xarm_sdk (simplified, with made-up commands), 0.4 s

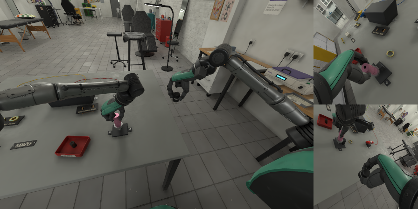R 479 -254 996, 1 -1 -100, 82 58 0, 23, tips 15 27 124, 24 65 125, 6 66 125, -10 43 56, -22 42 51. L 524 19 892, 0 0 -100, -37 -93 0, 21, tips 15 -28 124, 23 -65 125, 6 -62 124, -10 -43 56, -22 -42 51. Base. Head -20 34. Camera 142 -30 1292, 69 -28 -67, -33 -94 5
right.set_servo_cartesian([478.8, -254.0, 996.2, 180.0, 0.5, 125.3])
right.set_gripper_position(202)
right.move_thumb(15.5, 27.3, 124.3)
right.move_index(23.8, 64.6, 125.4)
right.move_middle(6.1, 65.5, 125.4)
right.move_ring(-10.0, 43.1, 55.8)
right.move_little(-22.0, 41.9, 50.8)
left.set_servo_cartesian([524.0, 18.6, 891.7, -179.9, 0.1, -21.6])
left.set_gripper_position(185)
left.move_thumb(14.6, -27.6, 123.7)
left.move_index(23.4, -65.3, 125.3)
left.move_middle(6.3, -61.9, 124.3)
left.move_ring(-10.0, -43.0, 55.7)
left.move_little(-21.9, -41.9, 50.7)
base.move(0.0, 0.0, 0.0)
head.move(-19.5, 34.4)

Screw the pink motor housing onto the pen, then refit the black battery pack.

right.set_servo_cartesian([479.5, -254.1, 996.0, 180.0, 0.5, 125.2])
right.set_gripper_position(69)
right.move_thumb(16.0, 40.4, 121.1)
right.move_index(22.7, 58.6, 123.8)
right.move_middle(6.3, 57.6, 122.2)
right.move_ring(-10.2, 43.4, 55.7)
right.move_little(-21.6, 41.9, 50.7)
left.set_servo_cartesian([525.7, 20.3, 890.1, -180.3, 0.1, -72.0])
left.set_gripper_position(53)
left.move_thumb(17.6, -43.3, 119.1)
left.move_index(21.7, -53.3, 121.7)
left.move_middle(6.4, -59.0, 123.4)
left.move_ring(-10.2, -43.2, 55.5)
left.move_little(-21.5, -41.9, 50.7)
base.move(0.1, -0.1, 0.0)
